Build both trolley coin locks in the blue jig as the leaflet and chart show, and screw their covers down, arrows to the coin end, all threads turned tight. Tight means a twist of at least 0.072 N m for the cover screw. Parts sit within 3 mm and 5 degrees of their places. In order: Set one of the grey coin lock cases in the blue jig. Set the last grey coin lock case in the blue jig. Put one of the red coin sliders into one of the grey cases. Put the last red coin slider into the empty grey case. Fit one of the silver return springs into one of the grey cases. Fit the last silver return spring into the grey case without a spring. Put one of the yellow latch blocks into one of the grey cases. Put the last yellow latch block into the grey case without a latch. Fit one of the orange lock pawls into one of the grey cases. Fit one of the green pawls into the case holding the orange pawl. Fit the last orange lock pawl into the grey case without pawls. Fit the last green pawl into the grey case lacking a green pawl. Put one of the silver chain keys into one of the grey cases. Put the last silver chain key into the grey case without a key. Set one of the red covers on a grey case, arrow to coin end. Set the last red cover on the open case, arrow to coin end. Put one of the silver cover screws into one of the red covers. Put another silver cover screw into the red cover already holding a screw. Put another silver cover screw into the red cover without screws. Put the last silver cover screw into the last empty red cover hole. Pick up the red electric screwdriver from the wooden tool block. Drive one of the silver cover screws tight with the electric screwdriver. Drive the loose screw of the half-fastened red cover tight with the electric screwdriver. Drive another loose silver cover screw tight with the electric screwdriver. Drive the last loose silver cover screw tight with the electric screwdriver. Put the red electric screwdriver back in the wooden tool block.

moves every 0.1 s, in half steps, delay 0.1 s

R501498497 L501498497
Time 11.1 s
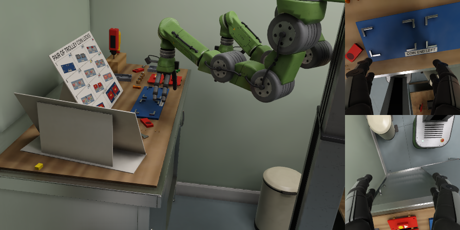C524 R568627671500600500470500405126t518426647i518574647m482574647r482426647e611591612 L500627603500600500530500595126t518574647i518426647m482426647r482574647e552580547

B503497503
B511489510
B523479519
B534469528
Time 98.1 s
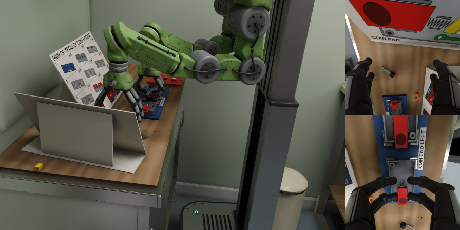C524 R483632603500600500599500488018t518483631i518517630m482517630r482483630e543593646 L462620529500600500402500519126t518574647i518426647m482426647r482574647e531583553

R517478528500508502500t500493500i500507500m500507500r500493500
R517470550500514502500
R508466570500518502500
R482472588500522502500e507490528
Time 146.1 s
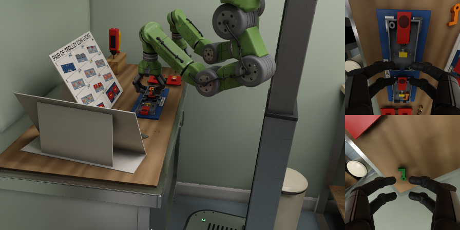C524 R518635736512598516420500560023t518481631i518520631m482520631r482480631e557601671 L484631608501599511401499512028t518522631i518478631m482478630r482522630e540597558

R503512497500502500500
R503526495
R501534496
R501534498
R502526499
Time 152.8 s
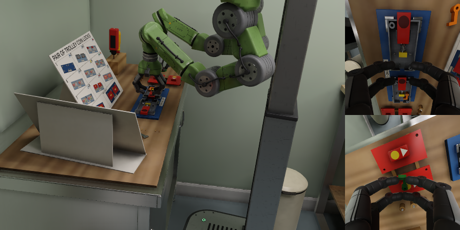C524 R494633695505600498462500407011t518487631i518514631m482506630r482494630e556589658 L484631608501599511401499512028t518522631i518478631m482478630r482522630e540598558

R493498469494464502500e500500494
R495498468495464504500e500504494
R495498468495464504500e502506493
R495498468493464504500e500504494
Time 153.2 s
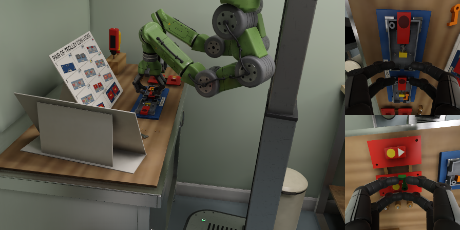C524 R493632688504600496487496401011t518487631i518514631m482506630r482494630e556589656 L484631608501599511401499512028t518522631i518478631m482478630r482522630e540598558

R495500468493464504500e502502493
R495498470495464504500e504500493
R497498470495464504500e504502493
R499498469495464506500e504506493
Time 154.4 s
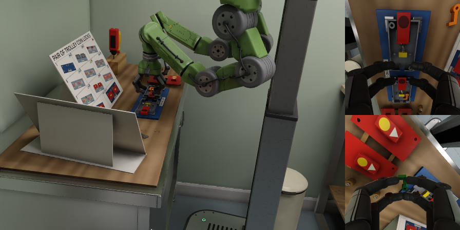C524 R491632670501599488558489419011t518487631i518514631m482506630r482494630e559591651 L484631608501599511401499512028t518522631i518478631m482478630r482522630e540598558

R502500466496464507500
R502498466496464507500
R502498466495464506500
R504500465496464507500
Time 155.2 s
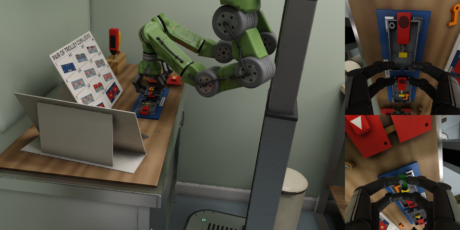C524 R491633655499598482592494461011t518487631i518514631m482506630r482494630e564592647 L484631608501599511401499512028t518522631i518478631m482478630r482522630e540598558

R505504461497466509500
R504506463498470507500
R503508468498474507500
R504514478497482505500
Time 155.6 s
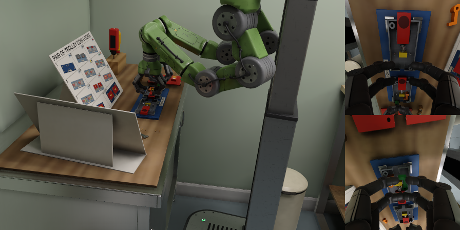C524 R492634647498598480598499483011t518487631i518514631m482506630r482494630e566593646 L484631608501599511401499512028t518522631i518478631m482478630r482522630e540598558

R504518486499490502500
hold
hold
hold
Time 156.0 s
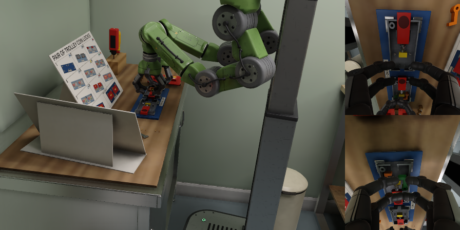C524 R492637646498598479599500487011t518487631i518514631m482506630r482494630e567595646 L484631608501599511401499512028t518522631i518478631m482478630r482522630e540598558

R502500499
hold
R502502499501500502500
R502504499
R502506499501498504500
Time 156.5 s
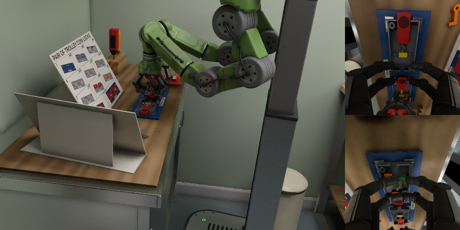C524 R492637646497598479599500487011t518487631i518514631m482506630r482494630e567595646 L484631608501599511401499512028t518522631i518478631m482478630r482522630e540598558

R502506499
R502508499
R502506499
R502504499
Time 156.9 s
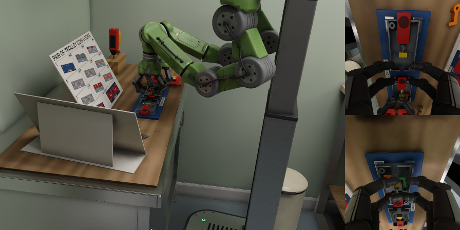C524 R492639646496598480599502488011t518487631i518514631m482506630r482494630e568597646 L484631608501599511401499512028t518522631i518478631m482478630r482522630e540598558

R502502499
hold
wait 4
R502500501
hold
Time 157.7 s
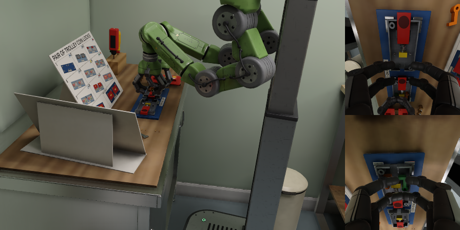C524 R492639646496598480599502488011t518487631i518514631m482506630r482494630e568597645 L484631608501599511401499512028t518522631i518478631m482478630r482522630e540598558

hold
hold
Rt500503499i500495498m500496498r500504498
Rt500501500i500499500m500499500r500501500
Rt500499500i500501500m500501500r500499500
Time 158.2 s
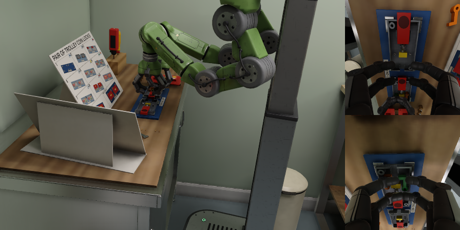C524 R492639646496598480599502488011t518486631i518513631m482506631r482494631e569597646 L484631608501599511401499512028t518522631i518478631m482478630r482522630e540598558

Rt500498500i500502500m500502500r500498500
Rt500497500i500503500m500502500r500498500
Rt500496500i500504500m500503500r500497500
Rt500494500i500508500m500511500r500490500
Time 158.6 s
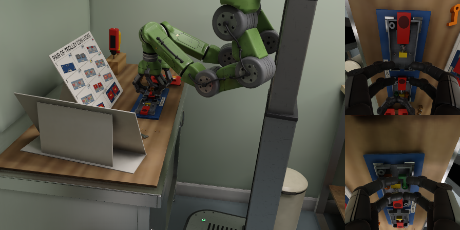C524 R492639646496598480599502488015t518484631i518515631m482508631r482492631e569597646 L484631608501599511401499512028t518522631i518478631m482478630r482522630e540598558

Rt500497500i500508500
Rt500499500i500507500r500492500
Rt500501499i500505500
hold
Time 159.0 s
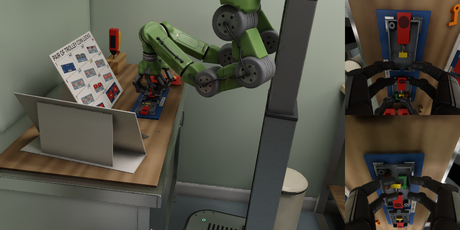C524 R492639646496598480599502488026t518481631i518523630m482518631r482482631e569597646 L484631608501599511401499512028t518522631i518478631m482478630r482522630e540598558

Ri500501500
R502494499i500497500
R502488499i500494500
R502478499
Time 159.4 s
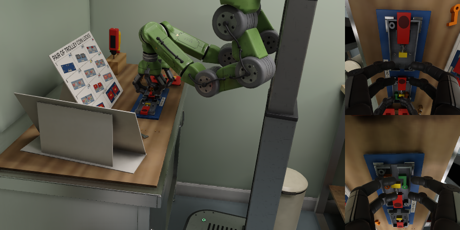C524 R492639646496598480599502488025t518481630i518522631m482519631r482482631e568596646 L484631608501599511401499512028t518522631i518478631m482478630r482522630e540598558

R502468499
R501462498
R501462498
R502470499
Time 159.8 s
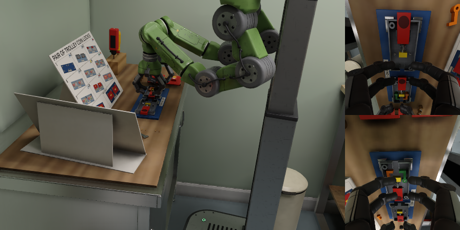C524 R492633646496598480599502488022t518481630i518519631m482519631r482482631e568594646 L484631608501599511401499512028t518522631i518478631m482478630r482522630e540598558

hold
hold
hold
L491500492498510501500t500505500i500494500m500495500r500506500
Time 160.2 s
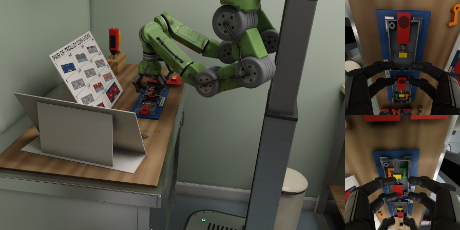C524 R492630646496598480599502488021t518481630i518519631m482519631r482482631e567592646 L484631608501599511401499512028t518522631i518478631m482478630r482522630e540598558

L480500483499520502500t500509500i500490500m500490500r500510500
L470498476497532503500m500491500
L464498471497544505500
L461500466495558506500r500502500
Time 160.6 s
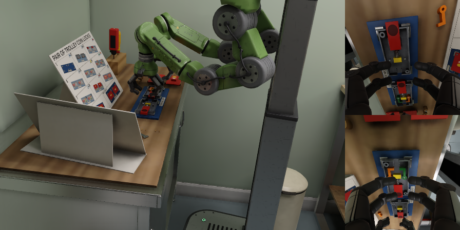C524 R492630646496598480599502488021t518481630i518519631m482519631r482482631e567592646 L478631603501600509406498533046t518531631i518469631m482469630r482531631e538595558

L458500463496566507500e482486501
L456500459493572506500e478492502
L456502457493574506500e476496503
L456508457493574506500e475496501
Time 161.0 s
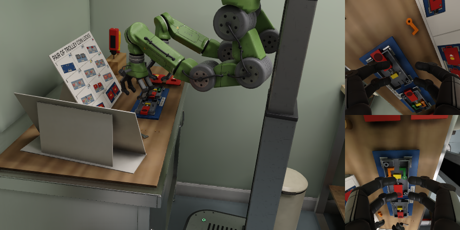C524 R492630646496598480599502488021t518481630i518519631m482519631r482482631e567592646 L470631596501600505428497570047t518531631i518468631m482468630r482531631e535593558

L454512457493572504500e477494501
L457514461495564504500
L460516464497554503500
Re488522501 L468516470497540503500
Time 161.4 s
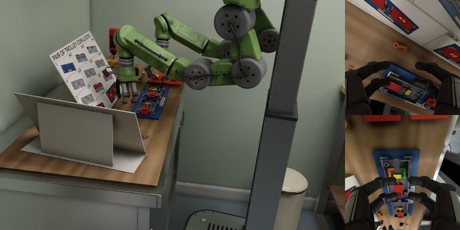C524 R492630646496598480599502488021t518481630i518519631m482519631r482482631e567591646 L460635587501600501472499596047t518531631i518468631m482468630r482531631e529591558

Re488520501 L475512478496528501500
L486506489498514501500
Re490514501 L496502495
Re490514501 L502498499501500502500
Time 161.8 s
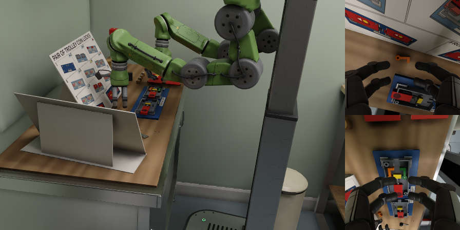C524 R492630646496598480599502488021t518481630i518519631m482519631r482482631e567592646 L456637584501600500485500599047t518531631i518468631m482468630r482531631e526591558

hold
hold
L504512499
L504526499
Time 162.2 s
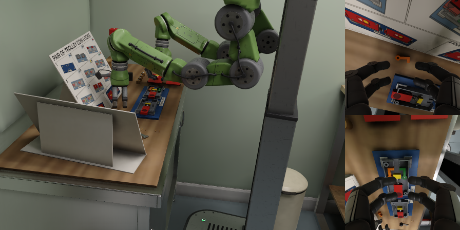C524 R492630646496598480599502488021t518481630i518519631m482519631r482482631e567594646 L456637584500600500485500599047t518531631i518468631m482468630r482531631e527591558

L504536499
L502534501
L502526501
L502518499
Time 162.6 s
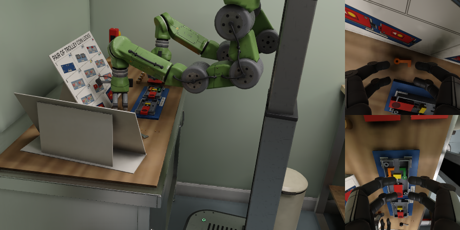C524 R492630646496598480599502488021t518481630i518519631m482519631r482482631e567594646 L456644584500600500485500599047t518531631i518468631m482468630r482531631e528595558

hold
hold
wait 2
Lt500496500i500505500m500505500r500494500
L500500500t500490500i500511500m500511500r500489500
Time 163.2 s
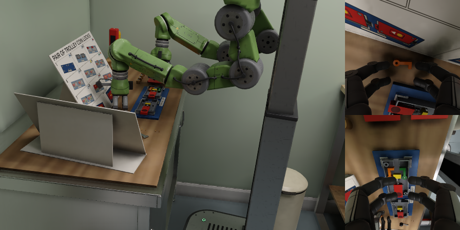C524 R492630646496598480599502488021t518481630i518519631m482519631r482482631e567594646 L456645584500600500485500599047t518531631i518468631m482468630r482531631e528596558

Lt500490500i500512500m500512500r500488500
Lt500499499i500502499m500501499r500499499
Lt500498498i500503497m500502498r500498498
Li500503497r500499498
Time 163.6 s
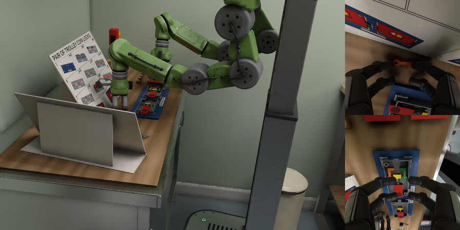C524 R492630646496598480599502488021t518481630i518519631m482519631r482482631e567594646 L456645584500600500485500599032t518524631i518476631m482478630r482521630e528596558

Lt500496499i500505499m500504499r500496499
Lt500495499i500506498m500505499r500495499
hold
Lt500497500i500504499m500500501r500500501
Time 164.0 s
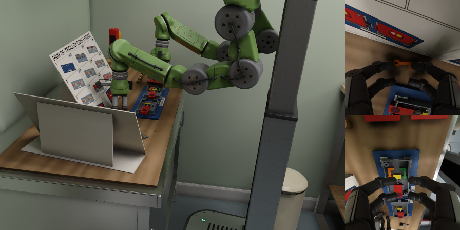C524 R492630646496598480599502488021t518481630i518519631m482519631r482482631e567594646 L456645584500600500485500599032t518524630i518476630m482480629r482520629e528596558

Lt500497499
hold
Lm500499500r500501500
hold
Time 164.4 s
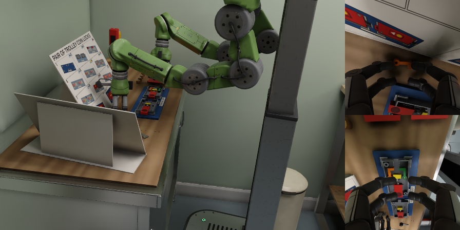C524 R492630646496598480599502488021t518481630i518519631m482519631r482482631e567594646 L456645584500600500485500599032t518523631i518476630m482480629r482519629e528596558

hold
L502498499
L502488499
L504476499
L510462505500504500500
R502498499 L524454516500508500500
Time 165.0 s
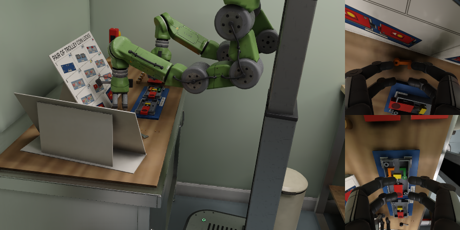C524 R492630646496598480599502488021t518481630i518519631m482519631r482482631e567594646 L457641584500600500486500599032t518523631i518476631m482480629r482520629e528594558

L548456536500514500500e522488504
L572468554500522500500i500505498e535502504
L588484566499526498500t500497499i500506498m500501500r500499500
L591496567499528498500t500496498i500507497m500502499r500498499
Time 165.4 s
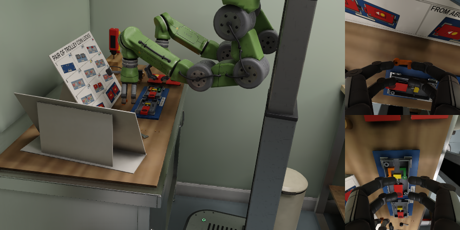C524 R492630646496598480599502488021t518481630i518519631m482519631r482482631e567594646 L469635594499600500499500600031t518523631i518476631m482480629r482519629e535593558

L580504560501524498500t500495498i500508497m500503499r500497499
L564508548502516499500i500509497m500503499r500497499
L540514530502510499500t500494497i500510496m500503498r500497498
L522518517t500496498i500507497m500499500r500501500
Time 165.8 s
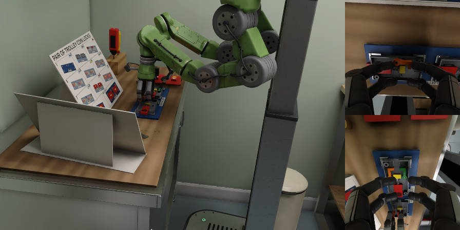C524 R492630646496598480599502488021t518481630i518519631m482519631r482482631e567594646 L482636604499600500512500599031t518523631i518476631m482483628r482517628e540594558

L510514505t500497498i500504498m500497501r500503501
Lt500497499r500504502e497510503
hold
hold
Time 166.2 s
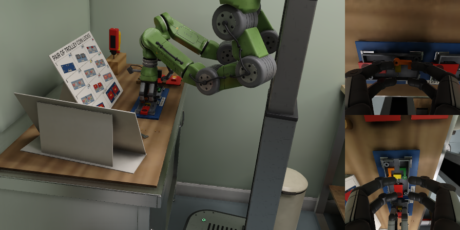C524 R492630646496598480599502488021t518481630i518519631m482519631r482482631e567594646 L483638605500600500513500599031t518523631i518476630m482480629r482519629e541596558

L502502499501496496500
L502506501500492492500
L501508502
L500508500
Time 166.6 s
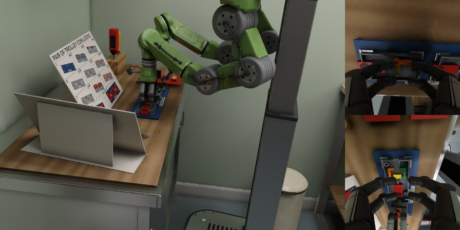C524 R492630646496598480599502488021t518481630i518519631m482519631r482482631e567594646 L483639605504600500509500600031t518523631i518476630m482480629r482520629e540596559

L502506499
L504504499500500500500
L502504499
hold
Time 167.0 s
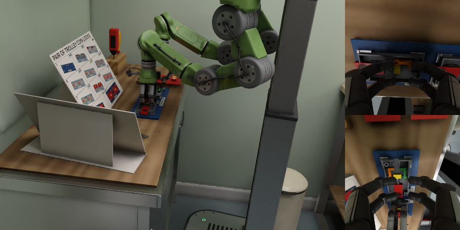C524 R492630646496598480599502488021t518481630i518519631m482519631r482482631e567594646 L483640605504600500509500600031t518523631i518476630m482480629r482520629e540597559

hold
L501498498
Lt500498499i500503499
Lt500499500i500501500
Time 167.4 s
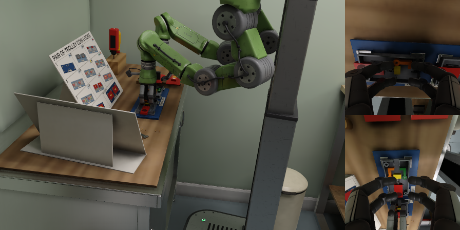C524 R492630646496598480599502488021t518481630i518519631m482519631r482482631e567594646 L483641605504600500509500600031t518523631i518476630m482480629r482520629e539597559

Lt500501500i500499500
Li500498500m500498500r500502500
Lt500503500i500497500m500497500r500503500
Lt500506500i500493500m500493501r500508501
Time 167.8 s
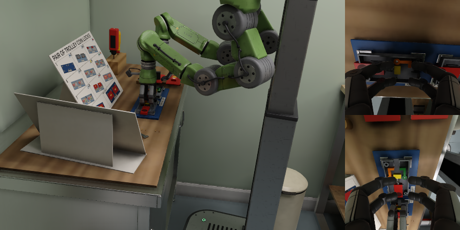C524 R492630646496598480599502488021t518481630i518519631m482519631r482482631e567594646 L483640605504600500509500600034t518525631i518475630m482479629r482521629e540597559

Lt500506500m500492501r500508501
Li500497500m500493501r500507501
hold
Lm500498501
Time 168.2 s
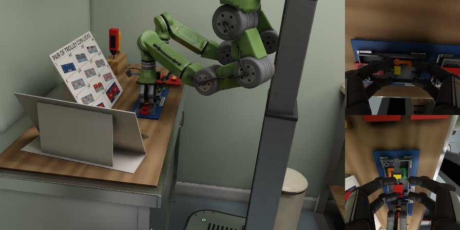C524 R492630646496598480599502488021t518481630i518519631m482519631r482482631e567594646 L483640605504600500509500600045t518531631i518470631m482471630r482529630e540597559

L502498499
L502492499
L502484499
L502474499
L502464499
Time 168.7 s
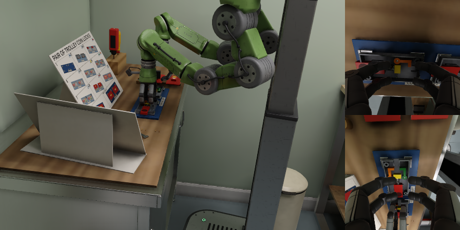C524 R492630646496598480599502488021t518481630i518519631m482519631r482482631e567594646 L483639605504600500509500600045t518531631i518470631m482470631r482529630e539596559

L502460499e495482504
L502464499e493486504
L502478499e495492504
Le497496503
